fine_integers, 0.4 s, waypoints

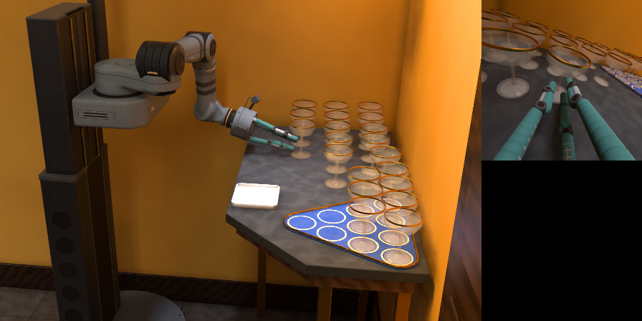R 530 257 46, 96 -10 -27, 18 -52 84, 25. Base. Camera 672 -1604 801, -15 90 -40, 99 17 1
52982,25721,4603,18540,9564,13261,2544,0,0,0

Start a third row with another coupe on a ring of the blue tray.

55799,25548,3631,18571,9634,13287,2545,4,-2,2
